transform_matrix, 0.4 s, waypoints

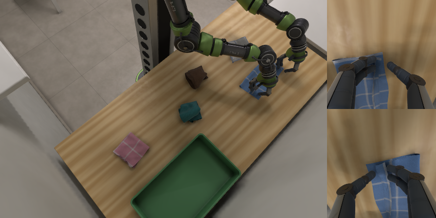R 567 -15 806, 5 -1 -100, -98 18 -5, 25, tips 0 -22 145, 12 20 147, -12 20 146. L 611 197 806, 6 -1 -100, 97 -25 6, 24, tips 0 21 146, 12 -20 147, -12 -20 147. Base. Camera 454 -661 1750, -20 26 -94, 78 63 1
right matrix: -0.176 -0.983 0.052 0.567 -0.984 0.176 -0.012 -0.015 0.003 -0.054 -0.999 0.806; gripper: 0.025; thumb: 0.000 -0.022 0.145; index: 0.012 0.020 0.147; middle: -0.012 0.020 0.146
left matrix: 0.248 0.967 0.057 0.611 0.969 -0.248 -0.013 0.197 0.002 0.058 -0.998 0.806; gripper: 0.024; thumb: 0.000 0.021 0.146; index: 0.012 -0.020 0.147; middle: -0.012 -0.020 0.147
base: 0.000 0.000 0.000

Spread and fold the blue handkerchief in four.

right matrix: -0.179 -0.980 0.086 0.634 -0.984 0.178 -0.017 -0.027 0.001 -0.088 -0.996 0.815; gripper: 0.024
left matrix: 0.248 0.964 0.090 0.679 0.969 -0.247 -0.021 0.188 0.002 0.093 -0.996 0.815
